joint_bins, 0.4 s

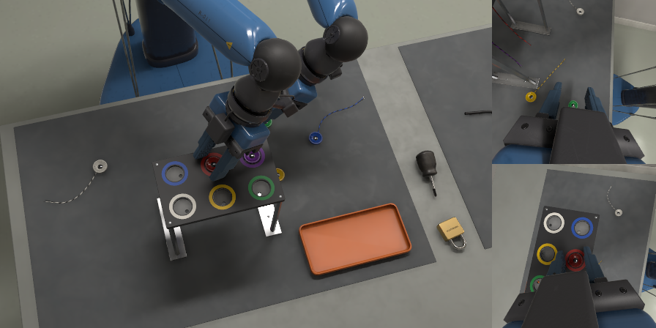R joints -24 40 55 -31 -98 94, 645 -90 201, 15 -49 -86, -96 -29 0, 38. L joints -4 16 73 40 -90 -92, 520 42 104, -6 -64 -77, -100 9 0, 47. Torso joints 845. Camera 1042 -199 1128, -37 16 -91, 33 94 3

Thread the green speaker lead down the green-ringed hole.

128 128 128 128 128 128 102 125 151 81 107 119 73 127 128
